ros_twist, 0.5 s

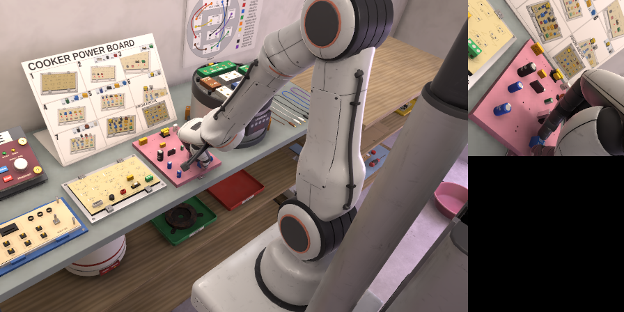R 510 -123 26, 3 -37 -93, 100 -5 6, 0, tips 21 50 176, 23 81 178, 9 62 97, -14 57 86, -30 57 78. Base. Camera -111 488 780, 49 -60 -64, -69 -71 15

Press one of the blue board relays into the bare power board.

twist: {linear: {x: 0.001, y: 0.000, z: 0.023}, angular: {x: 0.00, y: 0.00, z: 0.00}}
gripper: {position: 0.000}
thumb: {thumb_x: 0.000, thumb_y: 0.000, thumb_z: 0.000}
index: {index_x: 0.000, index_y: 0.000, index_z: 0.000}
middle: {middle_x: 0.000, middle_y: 0.001, middle_z: -0.012}
ring: {ring_x: 0.002, ring_y: 0.003, ring_z: -0.008}
little: {little_x: -0.002, little_y: 0.003, little_z: -0.008}
cmd_vel: {linear: {x: 0.000, y: 0.000}, angular: {z: 0.000}}
